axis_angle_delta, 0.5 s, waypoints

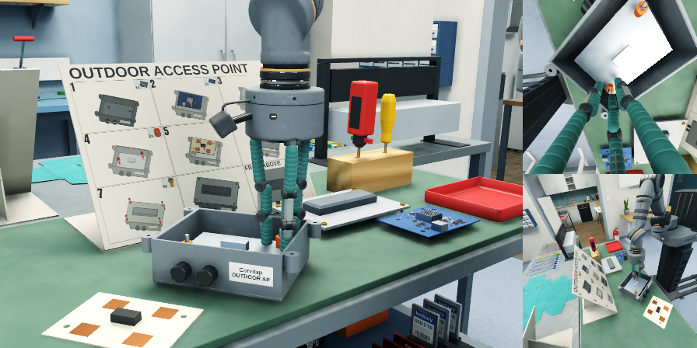R 461 254 59, 0 0 -100, 82 58 0, 27. Camera -75 696 314, 77 -59 -24, -60 -80 1

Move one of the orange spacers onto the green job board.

position: 0.0 0.0 -0.1; rotation: 0.13 -0.56 -0.82 0.6; gripper: 0.7
